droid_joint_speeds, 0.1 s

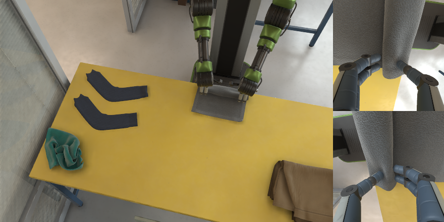R joints -15 24 40 11 -106 15, 456 -95 839, -7 0 -100, 100 0 -7, 20, tips 0 -18 143, 12 18 145, -12 19 145. L joints -14 23 41 10 -107 13, 457 110 839, -7 0 -100, -100 0 7, 32, tips 0 25 145, 12 -24 147, -12 -24 147. Torso joints 829. Base. Camera 1405 -36 2328, -45 -14 -88, -23 97 -3

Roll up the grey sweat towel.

[-0.03, -0.14, 0.30, -0.05, 0.07, 0.06, 0.85, 0.000, -0.009, 0.008, 0.000, 0.005, 0.013, 0.000, 0.007, 0.015, 0.00, -0.17, 0.34, -0.03, 0.06, 0.00, 0.75, 0.000, 0.000, 0.000, 0.000, 0.000, 0.000, 0.000, 0.000, 0.000, 0.000, 0.000, 0.000, 0.00]
